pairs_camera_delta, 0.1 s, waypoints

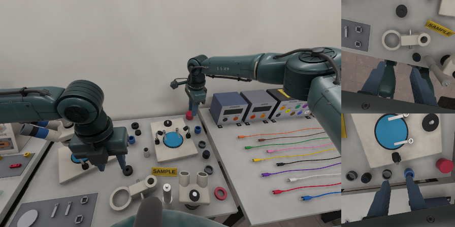R 98 -13 643, 0 75 66, -24 -64 73, 28. L -157 138 387, -1 76 65, 99 -7 10, 44. Base. Camera 1372, 0 -76 -65

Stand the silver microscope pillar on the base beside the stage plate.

R: position x=+0 y=+0 z=+0 rotation rx=+0.0 ry=-0.1 rz=-0.7 | L: position x=+100 y=+23 z=-6 rotation rx=+0.4 ry=+0.8 rz=-0.3 | base forward=+0 left=+0 turn_left=+0.0
